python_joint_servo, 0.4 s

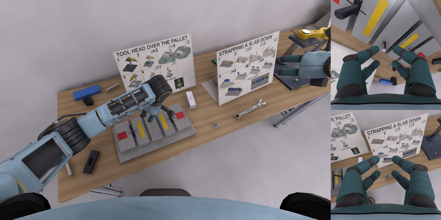R joints -28 71 41 127 66 -62 112, 498 -391 1186, 76 7 -64, 9 -100 0, 24, tips 19 -20 131, 19 20 131, -19 20 131, -19 -20 131. L joints 46 13 -65 84 32 -102 27, 478 66 920, 14 22 -97, -86 50 0, 27, tips 19 22 131, 19 -21 131, -19 -22 131, -19 22 131. Torso joints 818. Base. Head 0 57. Camera 123 -3 1504, 54 0 -84, 0 -100 0
right.servo_j([-0.485, 1.233, 0.715, 2.225, 1.148, -1.087, 1.946])
right.gripper.move(0.024)
right.move_thumb(0.019, -0.020, 0.131)
right.move_index(0.019, 0.020, 0.131)
right.move_middle(-0.019, 0.020, 0.131)
right.move_ring(-0.019, -0.020, 0.131)
left.servo_j([0.796, 0.220, -1.131, 1.471, 0.558, -1.786, 0.472])
left.gripper.move(0.027)
left.move_thumb(0.019, 0.022, 0.131)
left.move_index(0.019, -0.021, 0.131)
left.move_middle(-0.019, -0.022, 0.131)
left.move_ring(-0.019, 0.022, 0.131)
torso.move(0.818)
base.move(0.000, 0.000, 0.000)
head.move(-0.001, 0.999)

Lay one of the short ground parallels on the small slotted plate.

right.servo_j([-0.485, 1.232, 0.715, 2.226, 1.146, -1.088, 1.947])
right.move_ring(-0.019, -0.021, 0.131)
left.servo_j([0.740, 0.571, -1.009, 1.890, 0.726, -1.872, 0.379])
left.move_index(0.019, -0.022, 0.131)
